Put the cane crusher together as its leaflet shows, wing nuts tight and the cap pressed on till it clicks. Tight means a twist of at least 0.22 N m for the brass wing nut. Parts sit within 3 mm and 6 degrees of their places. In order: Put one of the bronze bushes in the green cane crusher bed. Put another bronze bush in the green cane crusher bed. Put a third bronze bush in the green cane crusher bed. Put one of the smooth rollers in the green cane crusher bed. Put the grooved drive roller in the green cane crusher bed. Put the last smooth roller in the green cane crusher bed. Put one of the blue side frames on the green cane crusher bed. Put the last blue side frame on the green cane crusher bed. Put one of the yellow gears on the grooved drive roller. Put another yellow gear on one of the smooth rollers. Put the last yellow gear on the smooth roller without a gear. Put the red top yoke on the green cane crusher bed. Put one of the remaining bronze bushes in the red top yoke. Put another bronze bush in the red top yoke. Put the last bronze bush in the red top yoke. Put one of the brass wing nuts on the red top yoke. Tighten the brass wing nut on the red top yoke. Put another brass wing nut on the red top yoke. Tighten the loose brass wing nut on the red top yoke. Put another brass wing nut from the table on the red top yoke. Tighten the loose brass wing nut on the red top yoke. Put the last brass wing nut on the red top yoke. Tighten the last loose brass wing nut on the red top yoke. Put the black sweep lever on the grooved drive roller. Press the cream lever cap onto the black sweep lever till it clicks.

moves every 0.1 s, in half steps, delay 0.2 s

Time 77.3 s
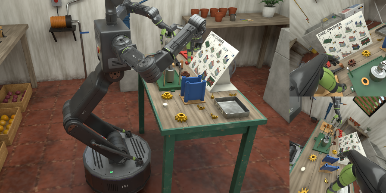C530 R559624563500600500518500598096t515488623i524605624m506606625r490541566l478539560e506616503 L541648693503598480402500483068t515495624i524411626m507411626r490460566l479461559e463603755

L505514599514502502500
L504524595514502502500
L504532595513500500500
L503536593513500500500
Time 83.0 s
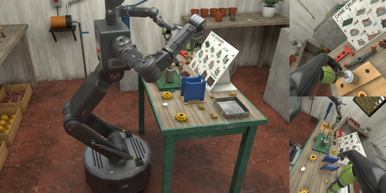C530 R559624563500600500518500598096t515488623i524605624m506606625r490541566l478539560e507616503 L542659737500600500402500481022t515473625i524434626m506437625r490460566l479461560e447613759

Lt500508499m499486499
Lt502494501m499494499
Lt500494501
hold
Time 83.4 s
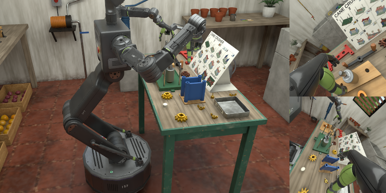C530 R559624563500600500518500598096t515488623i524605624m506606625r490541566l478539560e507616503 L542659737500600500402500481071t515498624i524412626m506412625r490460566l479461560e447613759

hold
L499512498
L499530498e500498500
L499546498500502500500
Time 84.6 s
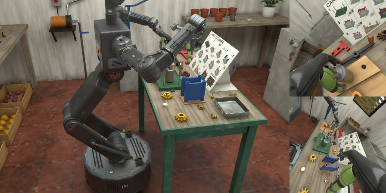C530 R559624563500600500518500598096t515488623i524605624m506606625r490541566l478539560e507616503 L542677737500600500401500483069t515495625i523412626m506411625r490460566l479461560e447616759

Lt500497500i500504500m500505501
hold
Lt500497500m500505500
Lt500497500i500504500m500505500
Lt500497500i500504500m500505500
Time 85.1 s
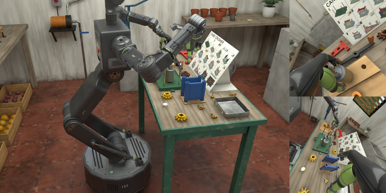C530 R559624563500600500518500598096t515488623i524605624m506606625r490541566l478539560e507616503 L542677737500600500401500483062t515493625i523415626m506416626r490460566l479461560e447616759

Lt500497500i500504500m500505500
Lt500496500i500505500m500505500
Lt500496500i500505500m500501500
Lt500496500i500505500
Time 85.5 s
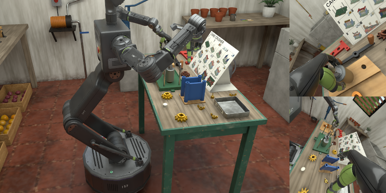C530 R559624563500600500518500598096t515488623i524605624m506606625r490541566l478539560e507616503 L542677737500600500401500483054t515489625i523420626m506420626r490460566l479461560e447616759

Lt500500499i500501500m500502500
Lt501487499i500506499m500508498r500499499l500500499
Lt502474495i499513498m500515496r500500497l501500497
Lt502464491i498519496m500519494
Lr500500497
L497496500t502464491i498520496m499521494r500500497l501500497
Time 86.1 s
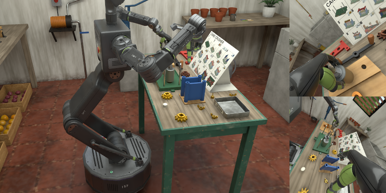C530 R559624563500600500518500598096t515488623i524605624m506606625r490541566l478539560e507616503 L542677737500600500401500483048t516486624i524422626m506422625r491460563l479461557e447616759

L498486501
L498472501r500500497
L500452500t502464490m500520494r499500497l500500498
L500434497
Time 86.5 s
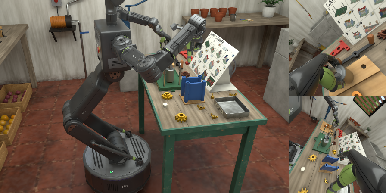C530 R559624564500600500518500598096t515488623i524605624m506606625r490541566l478539560e507616503 L542676737500600500402499483048t515486625i524423625m505423626r491460560l480461555e447616759

L500422497
L499430498t502463490r500499498l500499499
L499446498
L499464498
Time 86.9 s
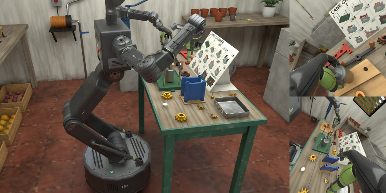C530 R559624563500600500518500598096t515488623i524605624m506606625r490541566l478539560e506616503 L542662737500600500401500483048t515486625i524423626m506423626r490460558l479461553e446614759

L500478500r500499499l500499499
hold
hold
Lr499498499l500499499
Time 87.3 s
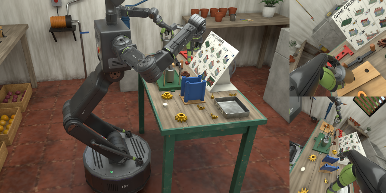C530 R559624564500600500518500598096t515488623i524605624m506606625r490541566l478539560e506616503 L542659737500600500401500483048t515486625i524423626m506423626r490459557l478459552e446613759

L498490497
hold
L498482497
L498468494
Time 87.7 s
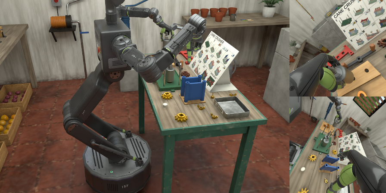C530 R559624564500600500518500598096t515488623i524605624m506606625r490541566l478539560e506616503 L542659737500600500401500483048t515486625i524423626m506423626r490457556l478458551e446613759

L498452477500498500500e510480497
L495442454501496502500e519470496
L492434433503492500500e530466493
L493430420500490500500e537462490
